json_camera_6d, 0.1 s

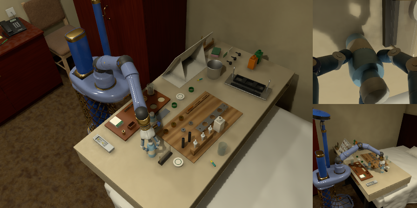R -31 251 1630, 19 80 57, 18 54 -82, 42, tips 0 -30 146, 25 14 146, -25 14 146. Base. Camera 2332, -5 -67 -74
{"arm": {"position": [-0.031, 0.251, 1.630], "rotation": [0.966, -0.256, 0.038, 0.175, 0.542, -0.822], "gripper": 0.042, "thumb": [0.000, -0.030, 0.146], "index": [0.025, 0.014, 0.146], "middle": [-0.025, 0.014, 0.146]}, "base": [0.000, 0.000, 0.000]}

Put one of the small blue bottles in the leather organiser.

{"arm": {"position": [-0.032, 0.248, 1.626], "rotation": [0.966, -0.256, 0.037, 0.175, 0.541, -0.823], "gripper": 0.027, "thumb": [0.000, -0.010, 0.138], "index": [-0.001, 0.000, 0.132], "middle": [0.002, -0.001, 0.131]}, "base": [0.000, 0.000, 0.000]}
